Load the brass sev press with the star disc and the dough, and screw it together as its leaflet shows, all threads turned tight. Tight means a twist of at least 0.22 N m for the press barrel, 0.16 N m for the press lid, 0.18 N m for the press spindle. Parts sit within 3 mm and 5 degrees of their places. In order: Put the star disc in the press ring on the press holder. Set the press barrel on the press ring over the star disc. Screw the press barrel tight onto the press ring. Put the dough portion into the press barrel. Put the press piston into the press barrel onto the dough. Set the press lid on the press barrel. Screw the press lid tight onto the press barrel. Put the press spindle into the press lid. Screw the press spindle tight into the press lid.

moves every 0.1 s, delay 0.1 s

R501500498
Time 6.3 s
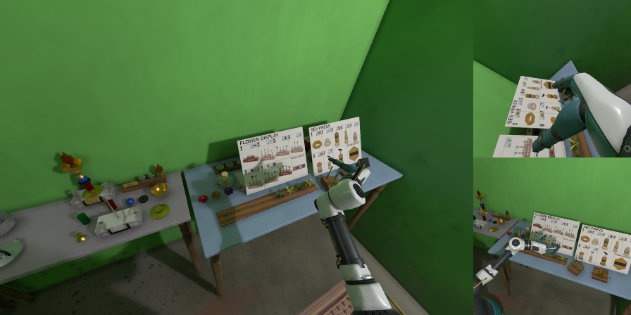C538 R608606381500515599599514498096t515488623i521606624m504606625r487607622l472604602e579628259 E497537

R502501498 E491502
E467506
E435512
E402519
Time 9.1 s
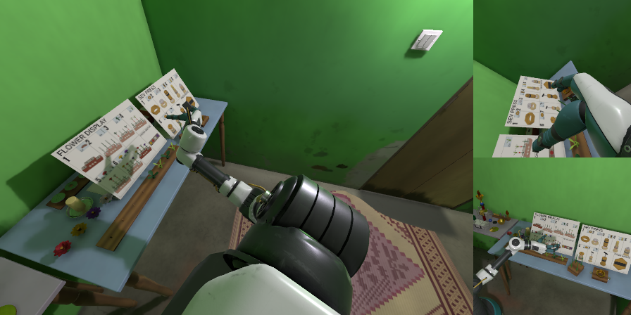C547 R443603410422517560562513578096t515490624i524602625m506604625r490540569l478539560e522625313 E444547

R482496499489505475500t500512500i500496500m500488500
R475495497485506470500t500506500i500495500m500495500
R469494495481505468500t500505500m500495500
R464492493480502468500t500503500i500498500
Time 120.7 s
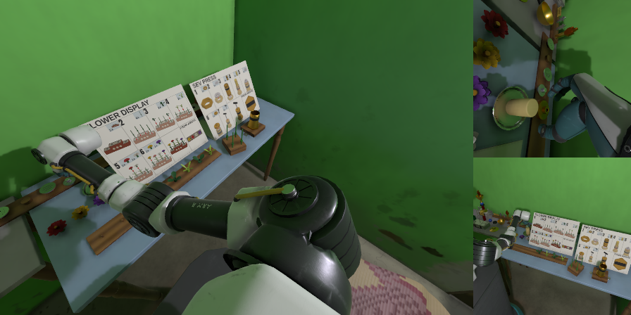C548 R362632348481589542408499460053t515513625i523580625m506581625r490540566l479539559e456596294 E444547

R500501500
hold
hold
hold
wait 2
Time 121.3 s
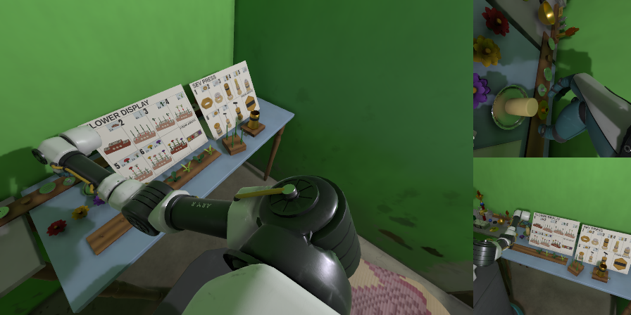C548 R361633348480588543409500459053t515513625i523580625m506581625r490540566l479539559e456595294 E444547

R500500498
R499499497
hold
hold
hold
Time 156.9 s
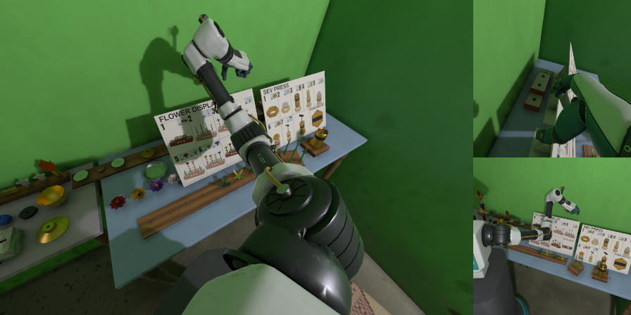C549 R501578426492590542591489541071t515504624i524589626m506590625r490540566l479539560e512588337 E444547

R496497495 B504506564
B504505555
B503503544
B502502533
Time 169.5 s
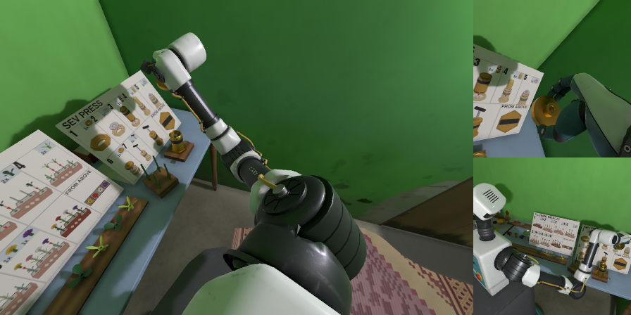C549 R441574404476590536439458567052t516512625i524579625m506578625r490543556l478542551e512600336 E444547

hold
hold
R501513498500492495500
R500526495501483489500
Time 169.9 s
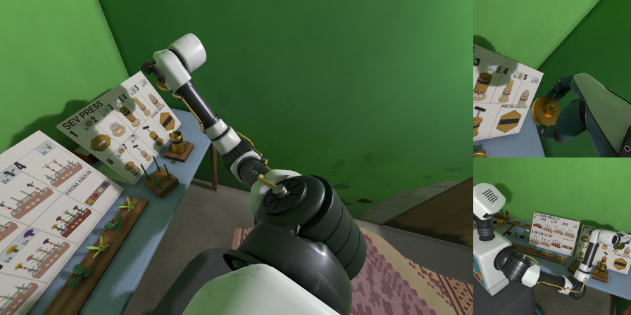C548 R441574404476590536438458566052t516512625i524579625m506578625r490543556l478542551e512600337 E444547

R500539492501474484500
R500545490500469483500
R501551488498466483500
R501553488495465483500
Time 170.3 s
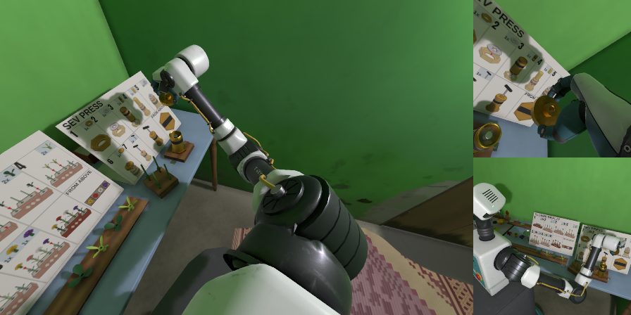C548 R440590400485595529411475537052t516512625i524579625m506578625r490543556l478542551e517601337 E444547

R502551488491466485500
R503546489488468488500
R504539491488473491500
R504534492488478493500
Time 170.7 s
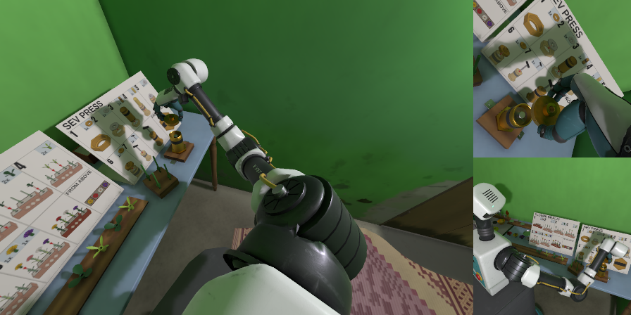C548 R441610394495599512400496495052t516512625i524579625m506578625r490543556l478542551e516599338 E444547

R504528494491485495500
R503522497495492498500
R503514499498497499500
R502507500499499500500
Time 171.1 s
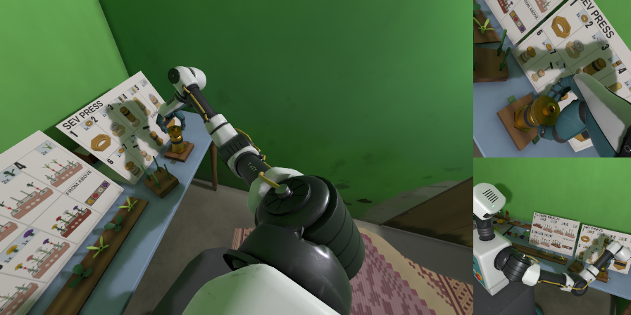C548 R442620392500600501403500476052t516512625i524579625m506578625r490543556l478542551e509596339 E444547

R502502500
Rt500522497
R502501500
hold
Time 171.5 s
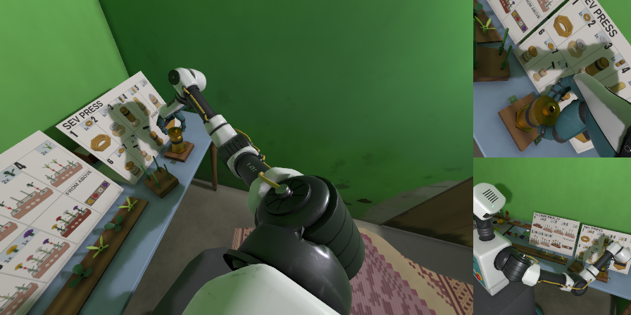C548 R442621392500600500403500476052t515512625i524579625m506579625r490543556l478542551e509596339 E444547

hold
R502501500
hold
R503502501
R504502501
R504502501
hold
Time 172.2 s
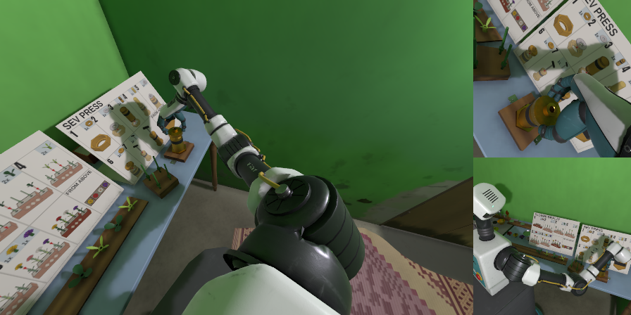C548 R442622392500600500403500476052t515512624i524579625m506579625r490543556l478542551e509596339 E444547

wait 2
R500501500
R498502500
R498502500
R500503500
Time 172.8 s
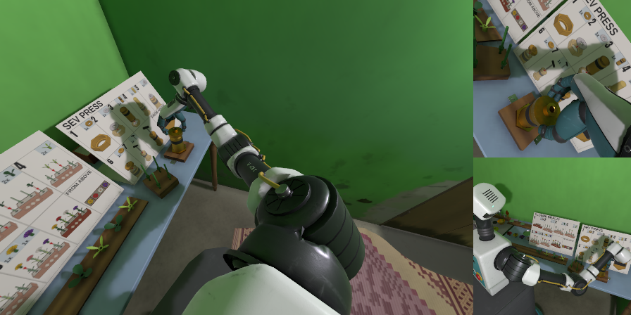C548 R441622392500600500403500476052t515512624i524579625m506579625r490543556l478542551e509596338 E444547

R502504500t502522497
R503505500
R502505500
R502505500
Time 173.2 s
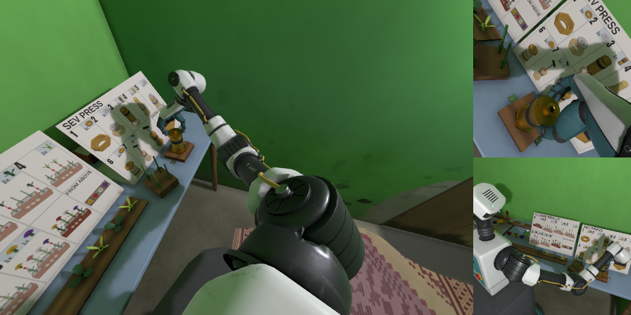C548 R441623392500600500403500476052t515512625i524579625m506578625r490543556l478542551e508597338 E444547

R502500500
hold
hold
hold
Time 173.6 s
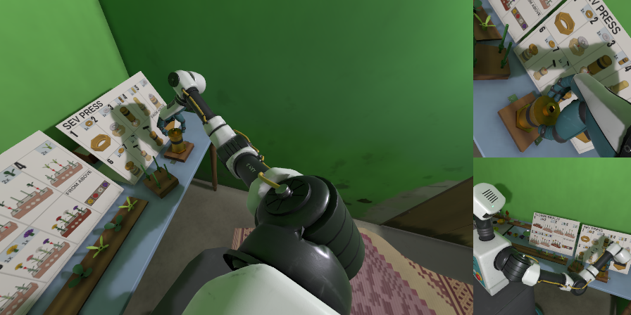C548 R441623392500600500403500476052t515512625i524579625m506579625r490543556l478542551e508597338 E444547

hold
hold
R501501500500509500500
R501501500500519500500
R501502500500534500500
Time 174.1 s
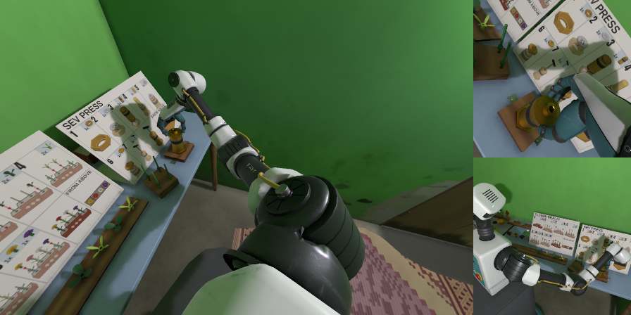C548 R441623392500600500402500480052t515512625i524579625m506578625r490543556l478542551e509597338 E444547

R501502500500546500500
R501502500500554501500
R501502501500555501500
R501502501500555500500t503522497
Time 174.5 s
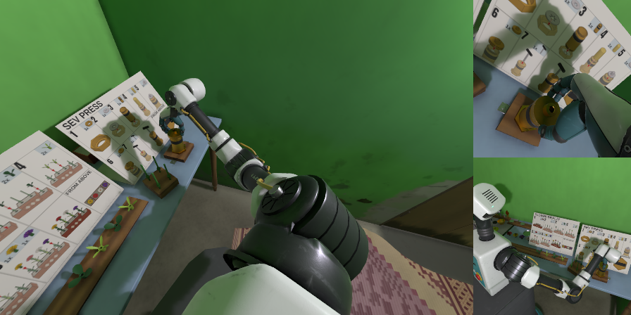C548 R441623392501600500404501528052t514512625i524579625m506578625r490543556l478542551e515607332 E444547

R501502501500555500500
R502502501500555500500
R502502501500556500500
R502502500500555499500
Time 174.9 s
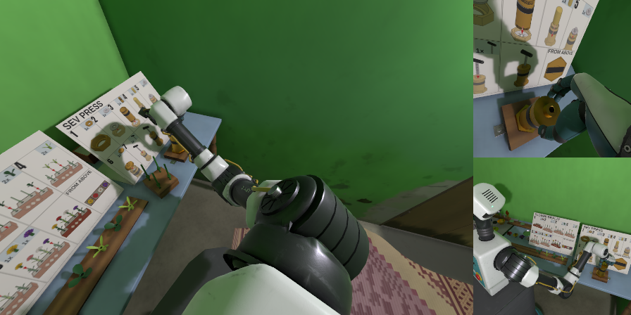C548 R441623393499600499459500591052t515511625i524578625m506578625r490543556l478542551e503614321 E444547

R501502500500555499500
R501502500500555499500
R502502500500554499500t504523497i499492499
R502502500500551498500
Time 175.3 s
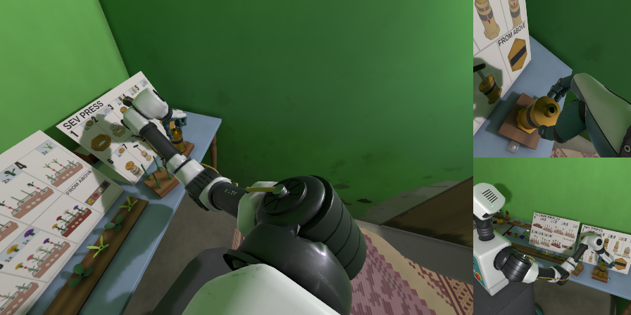C548 R442623393499600500534501594052t514511625i524578625m506578625r490543556l478542551e486608316 E444547

R502502500499549499500
R502502499499542499500
R502502499499535499500
R503502499500523499500t506523497
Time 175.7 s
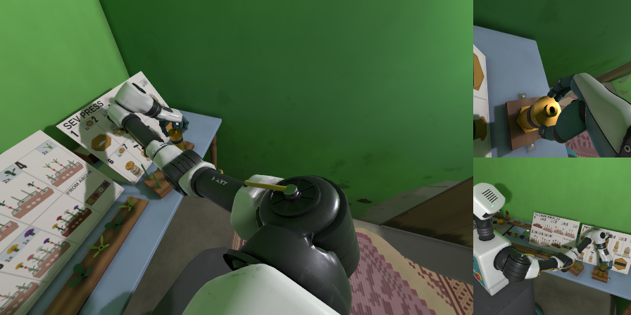C548 R442623393499600500585501553052t514511625i524578625m506578625r490543556l478542551e474592320 E444547

R503502499500511500500
hold
hold
R503500500500500500500
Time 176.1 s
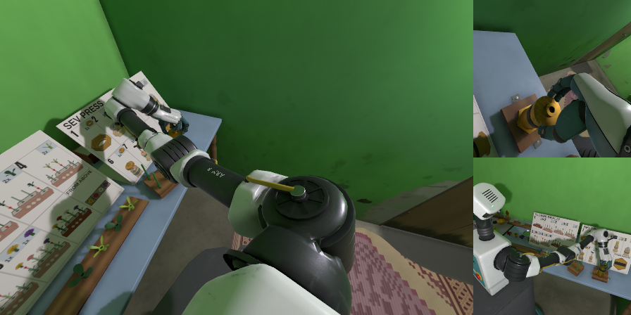C548 R442623393500600501594500534052t515511625i524579625m506578625r490543556l478542551e471584323 E444547

hold
hold
R503501499
R503502499t504518498i499493499m500492498
R503502499499499500500t501507500i500497500m500497500
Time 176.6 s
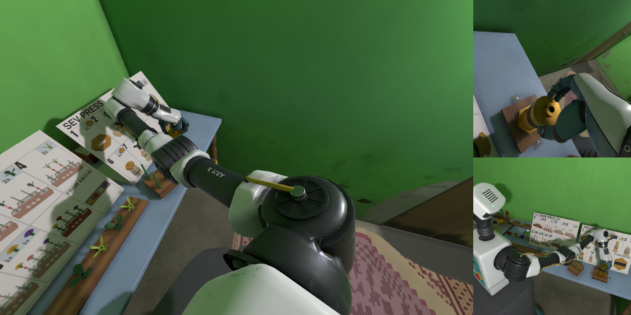C548 R442623393500600501594500534052t515511625i524579626m506578625r490543556l478542551e471585322 E444547

R503503499498498500500t500499500i500501500m500501500
R503503499498492500500t500497500i500503500m500503500
R502503499499485500500t500496500i500505500m500505500
R502502500500474500500t500496500i500506500m500507500r500499502l500500502
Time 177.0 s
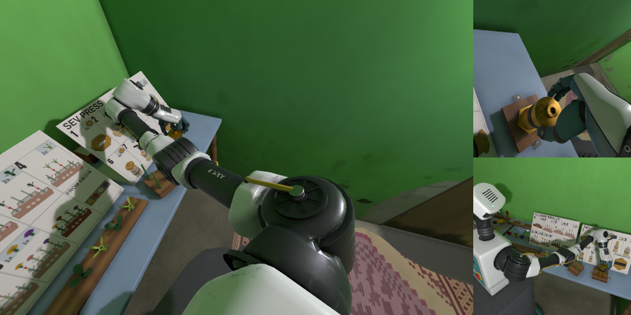C548 R442624393500600500591500540058t515508625i524581626m506581625r490543556l478542551e471586322 E444547

R502501499500465500500t500498500i500504500m500505500r500498506l501498505
R502501499499459500500t500501500r500498504l501497506
R502501500499452500500r501497504l500499503
R502501501500444500500r501498504l500500502
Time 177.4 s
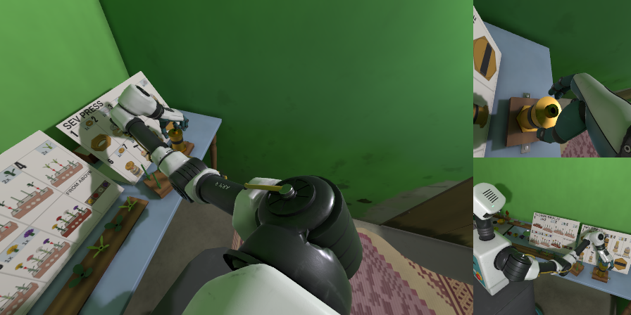C548 R442624393500600499561501579065t515507625i524586626m506586625r490541561l478540556e479600318 E444547

R502501500500440500500m501499500l500500502
R501501500500439501500r500500502
R501501500500439501500r499501502l501499502
R501501500500440501500
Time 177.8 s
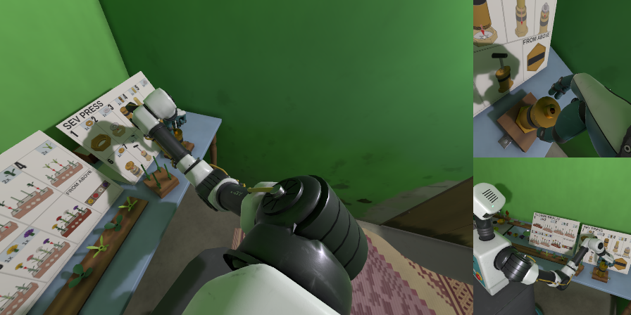C548 R441624393501600499482501598064t515507625i524586626m507586625r491539564l478540558e494613317 E444547

R501501500500440501500
R501501500499441501500l500500501
R502501500499441501500
R502501500498442502500
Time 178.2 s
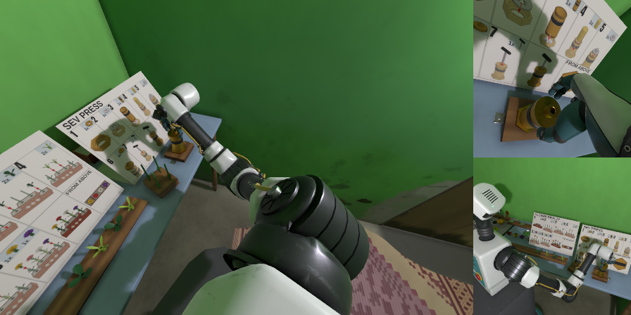C548 R441624392502600500415501553063t515507625i524586626m507585625r490540566l479539559e511611327 E444547

R502501500498445502500
R502500500499448501500
R502500500499451501500
R501500500499459501500
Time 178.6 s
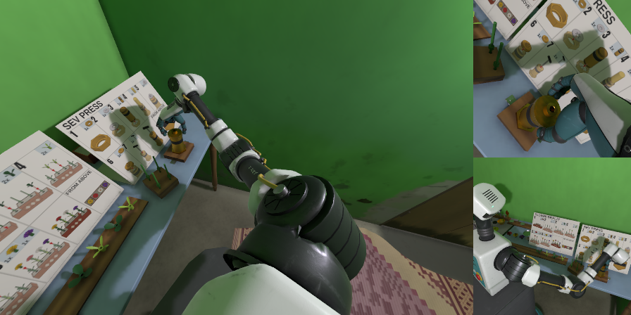C548 R441624392501600500402501480063t515507625i524586626m507585625r490540566l478539560e510599337 E444547

R502500499499468501500
R502500499500482500500
hold
hold
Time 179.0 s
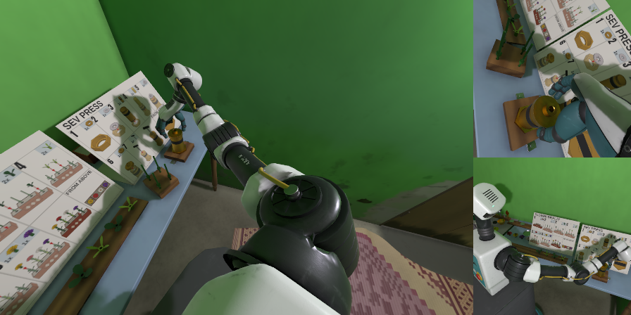C548 R441624392500600499416500445063t515507625i524586626m507585625r490540566l478539560e499587340 E444547

hold
Rt500504500i500496500m500495500
R502501499500501501500
Ri500496500m500495500
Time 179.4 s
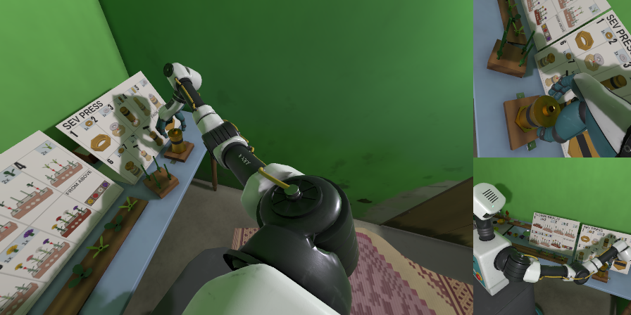C548 R441624392500600500416500446060t515509625i524584626m507583625r490540566l478539560e498587340 E444547

Rt500499500i500495500m500495500
R501501499500502500500i500495500m500495500
R501501499500504500500t500500499i500500499m500499500
R502501500500511500500t501509499i500499499m499498499r500500499l500500499
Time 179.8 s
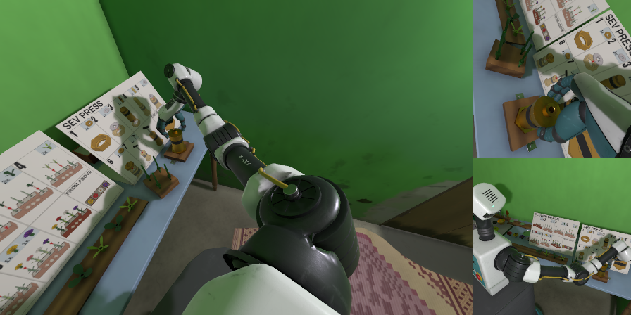C548 R441624392500600500415500447056t515508625i524579626m507578626r490540566l478539560e499588340 E444547

R503501501500520500500t501517499i499496500m499495499r500500497l501500497
R503502501500533500500t502520499i499491500m499492498
R502502501500543500500t501518498i499491499r500500497l501501497
R502502501500551500500t501520497i499488498m500488497r500500497l501500498
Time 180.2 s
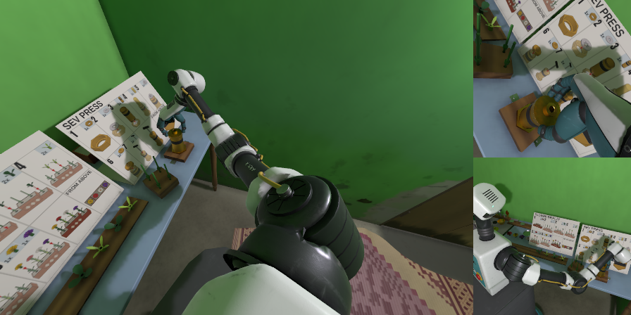C548 R441624392501600500402501479053t515512625i524580626m506579625r490540563l479539557e507595338 E444547

R501502501500554501500l500500498
R501502501500556501500i499489499r500500497l500500498
R502502501500557500500i499490499m500490498l500500498
R502502501500558500500r500501497l500501498
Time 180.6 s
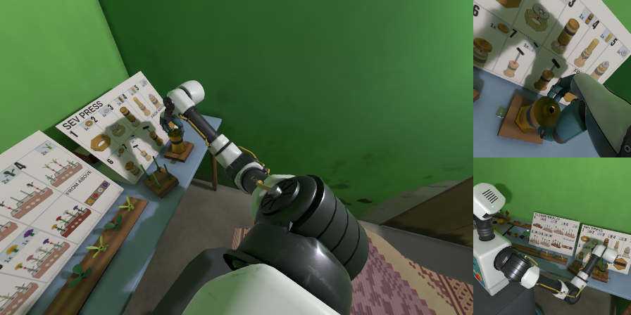C548 R441624392500600499409500542053t515511624i524578625m506578625r490540560l479540555e515608331 E444547

R502502501500560500500
R502502501500561499500r500501498l500501498
R502502500500561498500
R502502500500562498500
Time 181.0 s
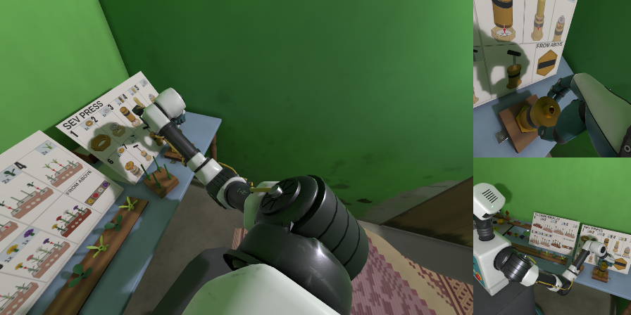C548 R441624393499600499470500595053t514510624i524578625m506577625r490541558l478541552e501614320 E444547

R502502500500562499500r500502499l500501499
R502501500500559499500
R502501499499554499500
R502501499499549499500
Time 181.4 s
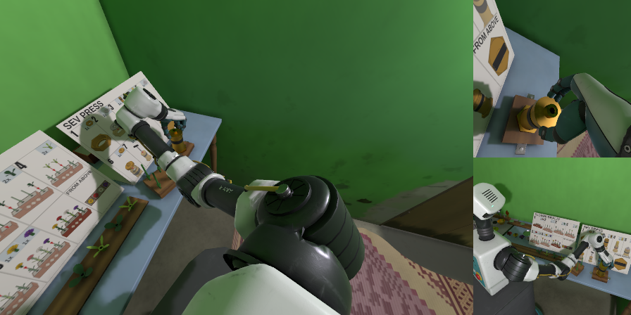C548 R442624393499600500559501580053t513510624i524577625m506577625r490542556l478542551e482605317 E444547

R502501499499542499500t505521498i499492499
R502501499499534499500
R503501498499522499500
hold
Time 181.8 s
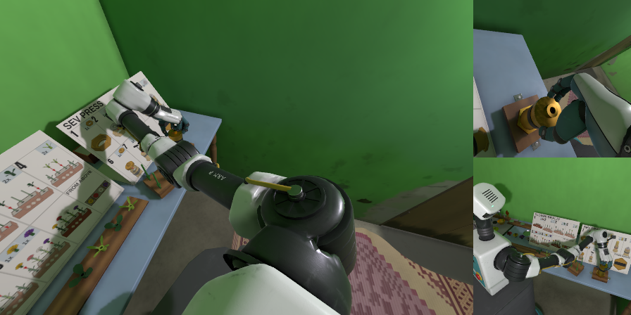C548 R442624393500600500593500538053t513510624i524578625m506578625r490542556l478542551e472588321 E444547

hold
hold
Rt503514499i499494499m500494499
R502501499499498500500t501503500i500499500m500499500
R502502499499492500500t500498500i500501500m500501500
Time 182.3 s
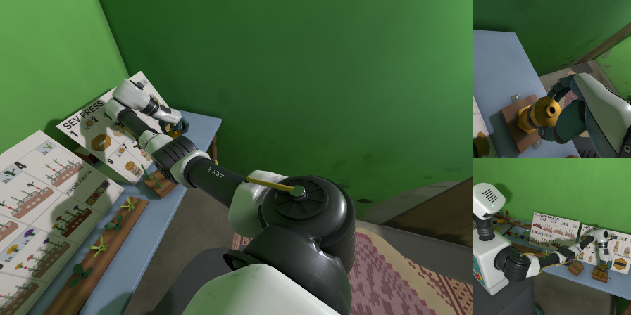C548 R442624393500600500594500534053t514510624i523578625m506578625r490542556l478542551e471585322 E444547

R502502499499484500500t500496500i500503500m500503500
R502501499499473500500t500495500i500507500m500507500r500500501l500500501
R501501499500464500500t501497500i500507500m500508500r500500503l501498503
R502501500500458500500t501501500i500504500m500505500r500499503l501497504
